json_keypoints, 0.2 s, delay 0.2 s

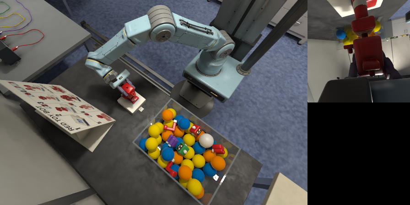R 575 -198 139, 0 87 -49, -100 0 0, 39. Base. Camera 747 112 763, -32 -26 -91, -64 77 1
{"arm": {"points": [574.9, -302.7, 197.6, 604.5, -198.0, 139.1, 545.6, -198.0, 138.9]}, "base": [0.0, 0.0, 0.000]}

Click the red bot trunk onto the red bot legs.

{"arm": {"points": [575.1, -302.5, 188.0, 599.7, -198.0, 129.1, 550.4, -198.1, 128.9]}, "base": [0.0, -0.2, 0.000]}
